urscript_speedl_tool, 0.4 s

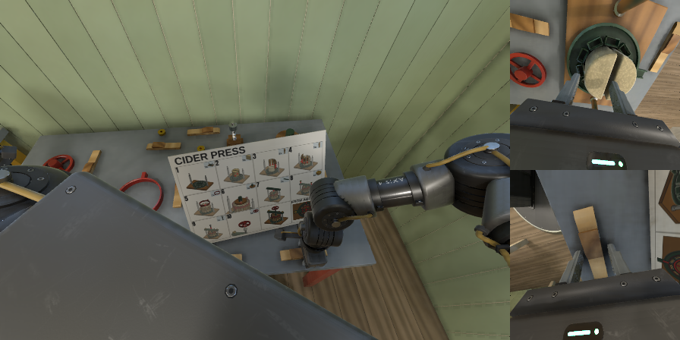R 147 670 165, 0 100 0, -10 0 99, 46. L -681 539 303, 1 100 -8, 6 -8 -99, 55. Base. Camera 685, 0 82 57, 100 0 0

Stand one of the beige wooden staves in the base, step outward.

speedl(in_tool([0.000, 0.000, -0.002, 0.00, 0.00, 0.00]), a=5) # right
rq_move(242) # right
speedl(in_tool([0.000, 0.000, 0.000, 0.00, 0.00, 0.00]), a=5) # left
rq_move(128) # left
set_base([0.000, 0.000, 0.000])
